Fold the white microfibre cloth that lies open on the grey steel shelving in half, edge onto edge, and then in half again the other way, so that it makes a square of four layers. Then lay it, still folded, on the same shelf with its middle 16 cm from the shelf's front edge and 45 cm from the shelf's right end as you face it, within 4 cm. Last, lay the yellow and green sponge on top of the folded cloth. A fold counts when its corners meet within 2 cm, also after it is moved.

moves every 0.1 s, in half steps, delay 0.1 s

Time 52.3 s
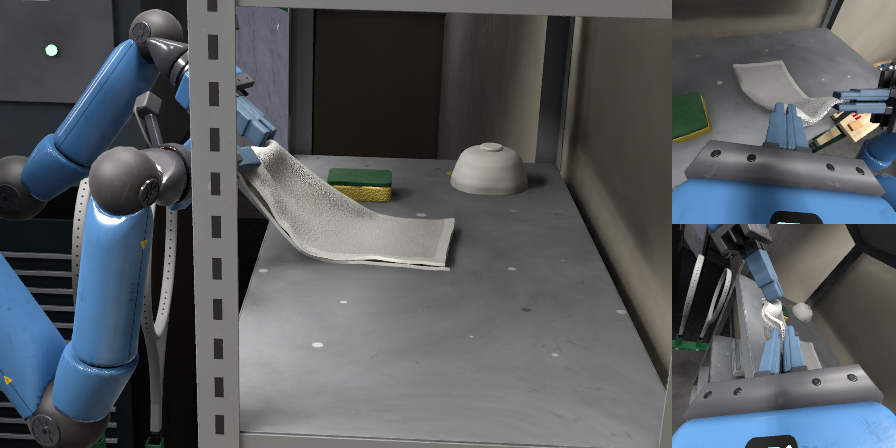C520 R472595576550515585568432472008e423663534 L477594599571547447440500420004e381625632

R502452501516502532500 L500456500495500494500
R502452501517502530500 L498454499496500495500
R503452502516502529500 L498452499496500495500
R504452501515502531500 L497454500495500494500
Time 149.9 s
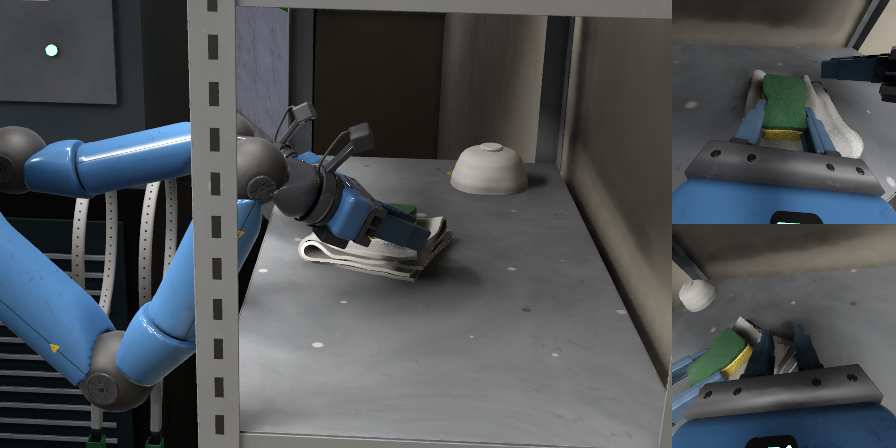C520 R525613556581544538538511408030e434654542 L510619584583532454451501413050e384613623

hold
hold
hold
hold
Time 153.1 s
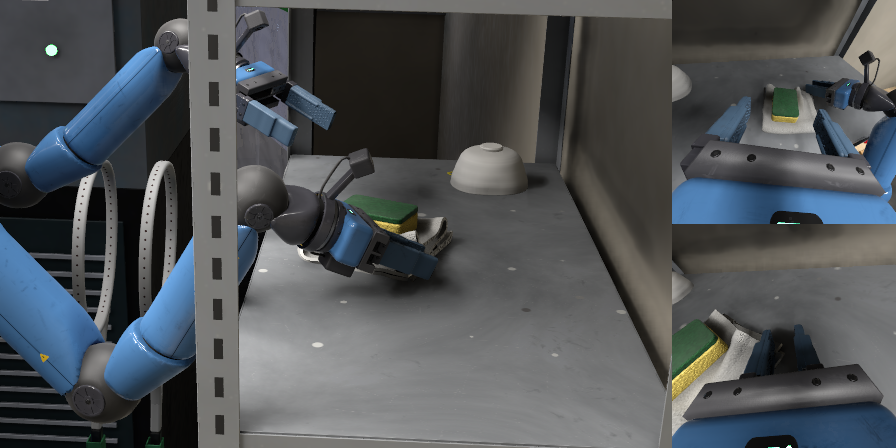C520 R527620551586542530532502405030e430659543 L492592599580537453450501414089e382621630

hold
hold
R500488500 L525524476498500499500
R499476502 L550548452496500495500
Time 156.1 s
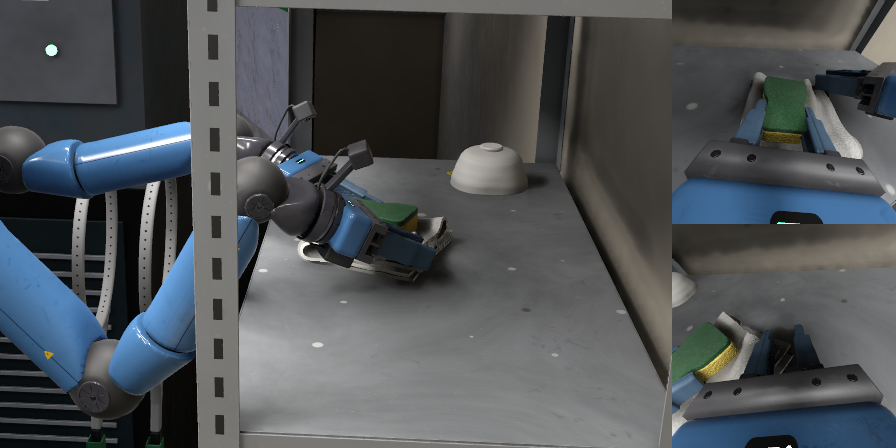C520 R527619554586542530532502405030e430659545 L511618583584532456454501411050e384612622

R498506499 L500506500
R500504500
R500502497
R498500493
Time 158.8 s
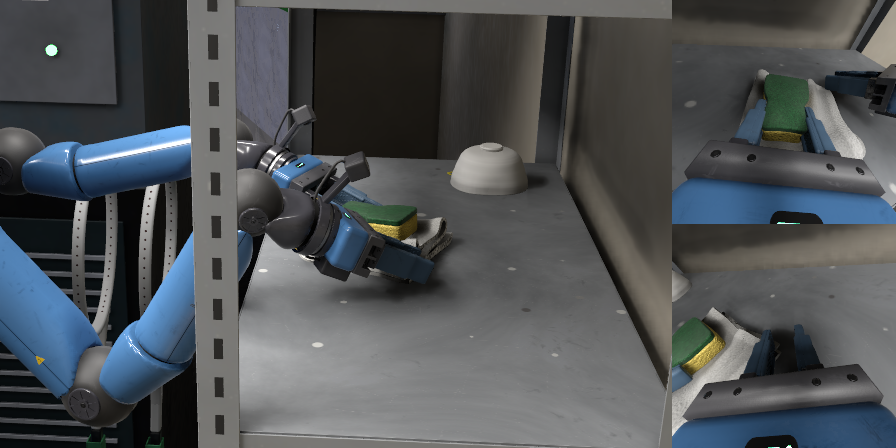C520 R526620548586542530532502405030e429659542 L511620583584532456454501411050e384613622

R500476503
R500484503
hold
R500498500
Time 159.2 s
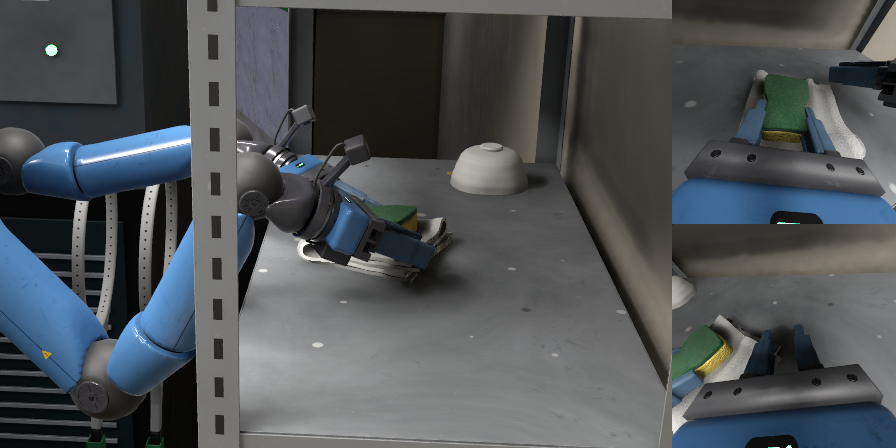C520 R526616549586542530532502405030e432657541 L511619583584532456454501411050e384613622

hold
hold
hold
L500498500500500500507
L500492500500500500531
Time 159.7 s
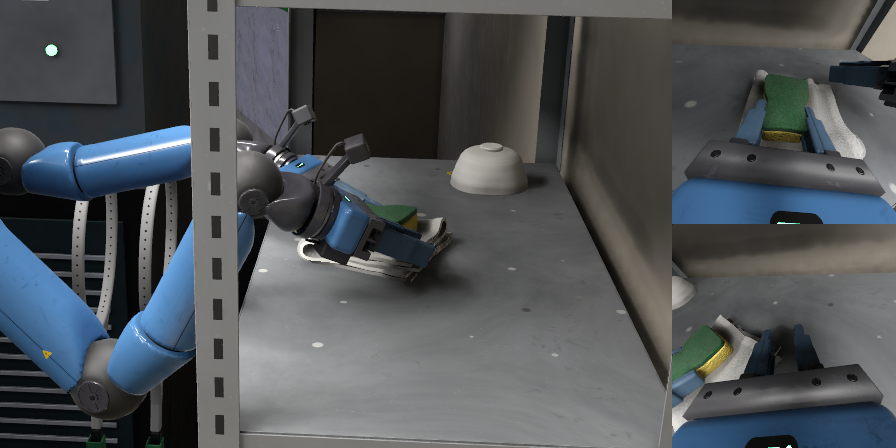C520 R526615549586542530532502405030e432657541 L511619583584532456454501411050e384613622

hold
hold
R500500500 L500498500
hold
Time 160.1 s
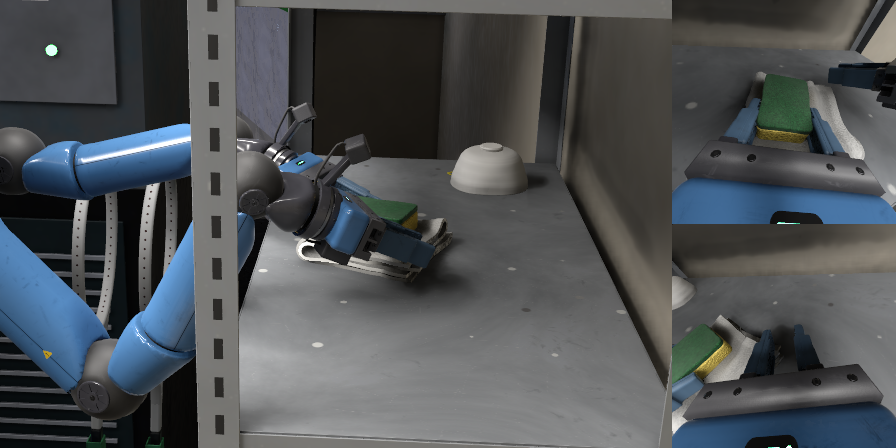C520 R526616549586543530532502405030e432657541 L511619583584532456454501411079e384613622

hold
hold
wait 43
L498498499
L494486501500502500500
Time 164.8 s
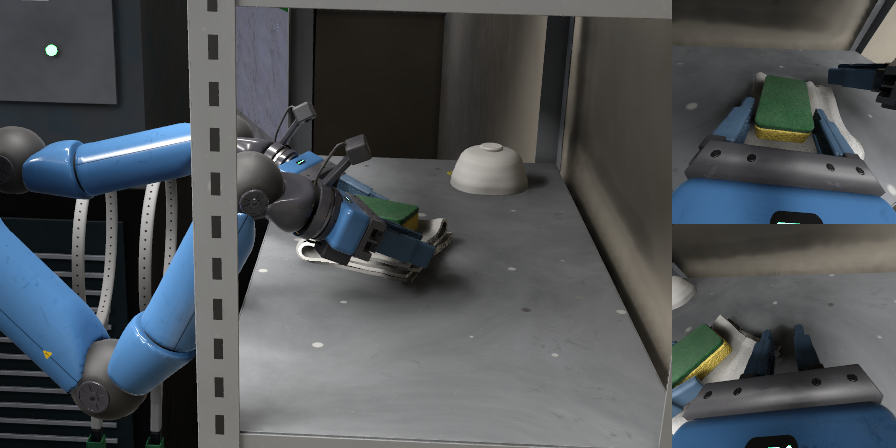C520 R526616549586543530532502405030e432657541 L511618583584532456454501411081e384612622

L489472504500502500503
L482456511500502500500
L475444517500504500505
L465440527500504503500
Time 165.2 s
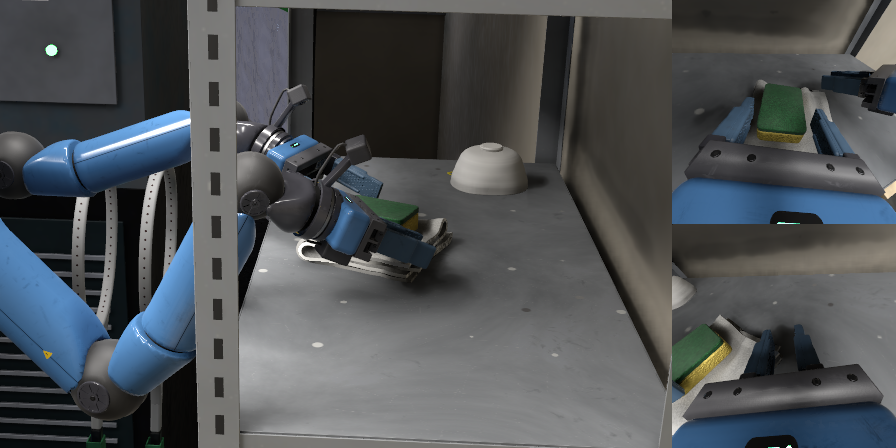C520 R526616549585543530532502405030e432657541 L508611585583532455452501412081e383615623

L455442534502504504505
L446442542504504505500
L443444547502504507500
L450454540502502504500
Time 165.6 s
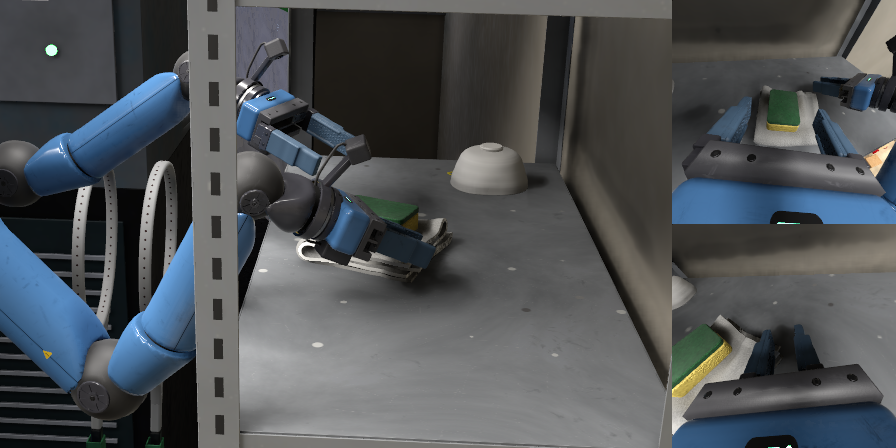C520 R526616549585543530532502405030e432657541 L498598593581535453450501413087e383619627

L464466528
L481484516500500503500
hold
hold
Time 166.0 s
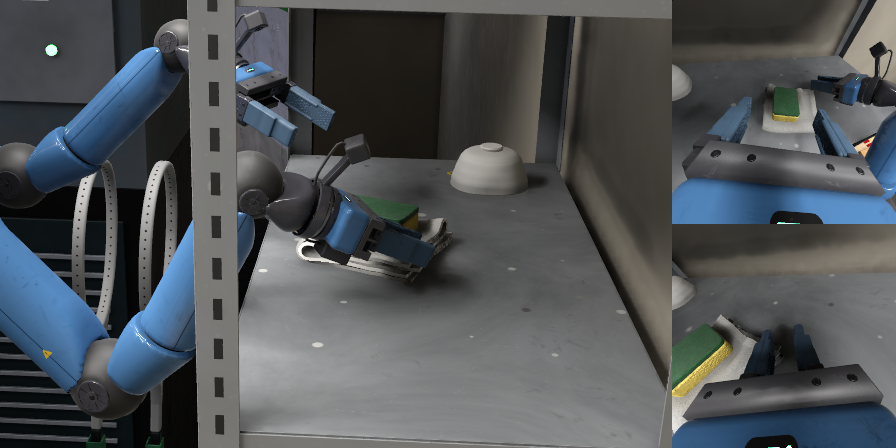C520 R526616549586542530532502405030e432657541 L492593599580537453450500414087e382621630

hold
hold
hold
R486488489500494500505
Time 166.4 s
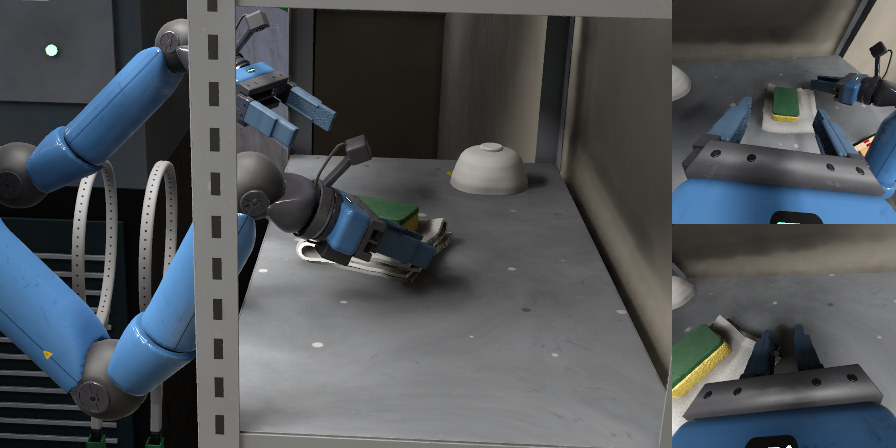C520 R526616549586543530532502405030e432657541 L492593599580537453450500414087e383621630

R473476475500486500515
R461462459500478497500
R449454448500472497525
R444450444500468497500
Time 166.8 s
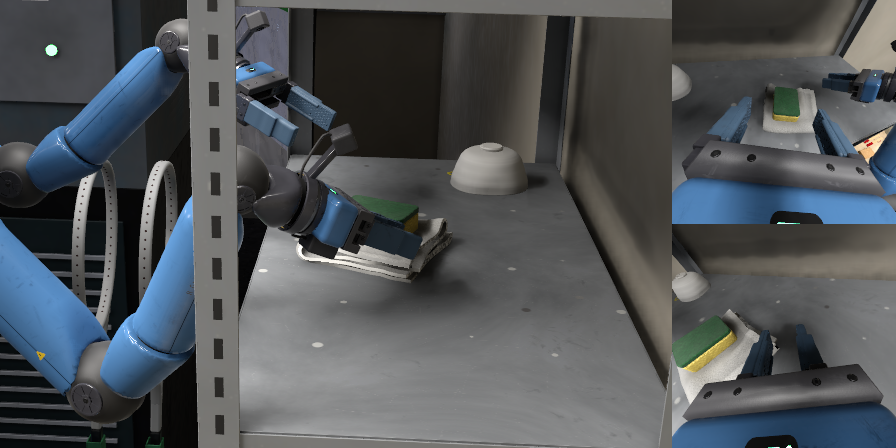C520 R519610542582542540543501410042e432654535 L492593599580537453450500414087e382621630

R446450445500470497511
R456458458500476497500
R469470472500482500500 L499498502
R484484488500490500500
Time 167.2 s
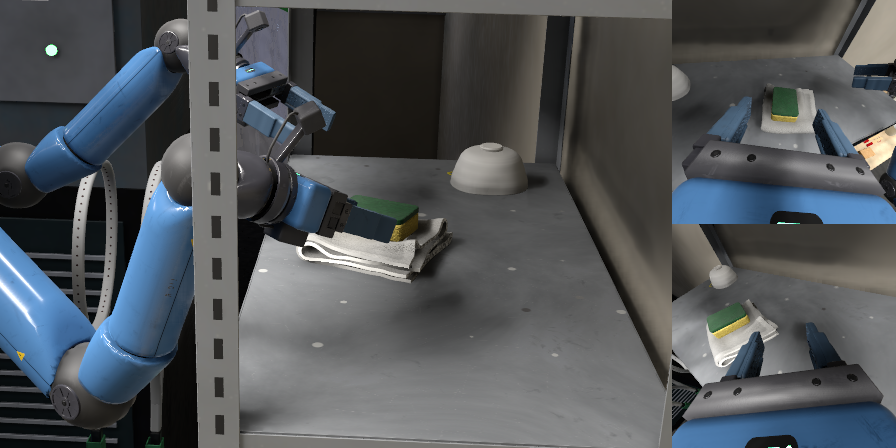C520 R509600532573540555561500421060e432647520 L492593598580537453449500414087e383621630

hold
hold
R500500500
hold
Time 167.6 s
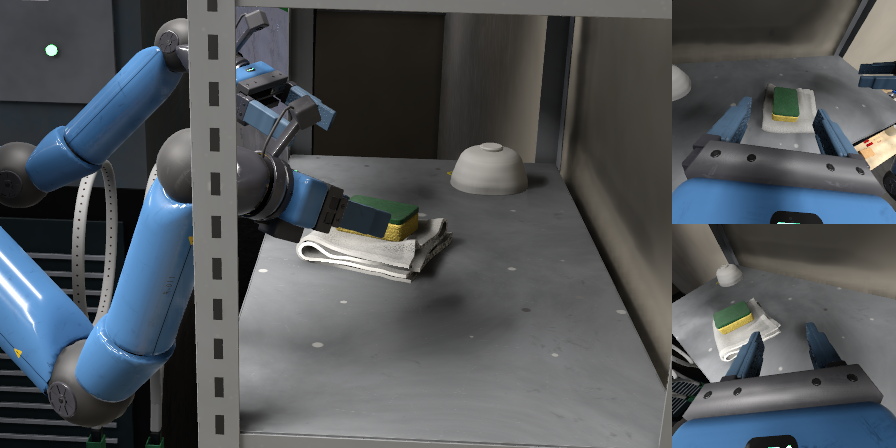C520 R507599531571541558563500422060e432645517 L492593599580537453450500414087e383621630

hold
R498498499
R498498499
hold
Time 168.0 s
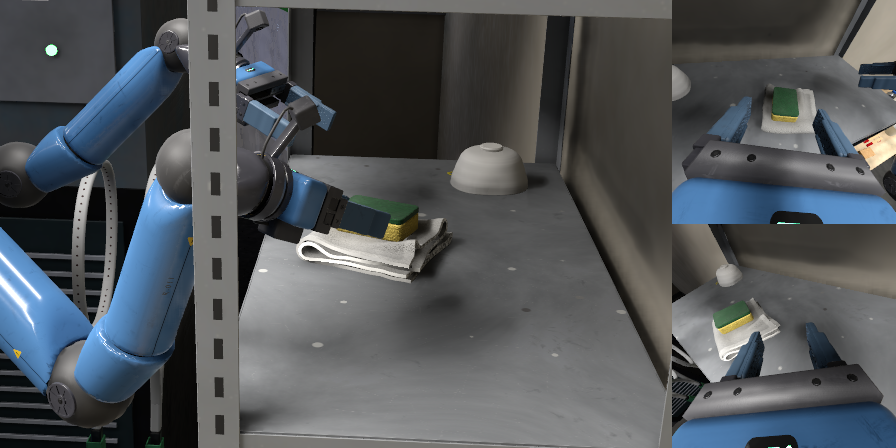C520 R507599531571540557563500422060e432645517 L492592598580537453450500414087e383621630

hold
hold
hold
R498498499
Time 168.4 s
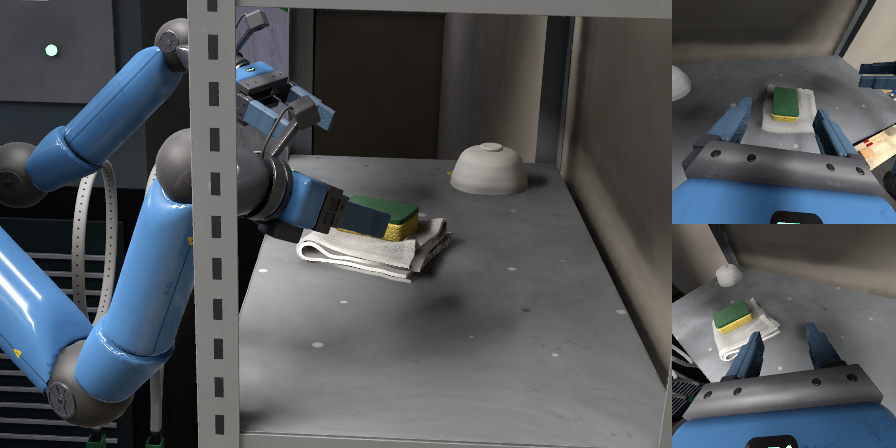C520 R507599531571540557563500422060e432645517 L492593599580537453450500414087e383621630

hold
hold
hold
hold
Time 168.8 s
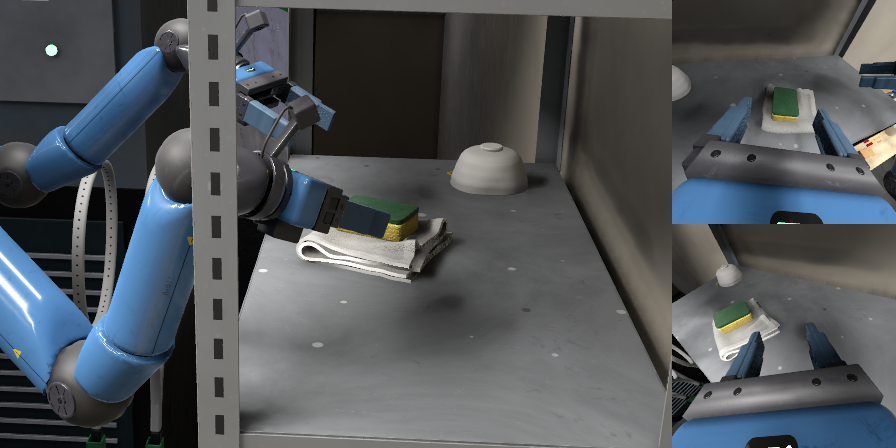C520 R507599530571540557563500422060e432645517 L492593598580537453450500414087e383621630

done
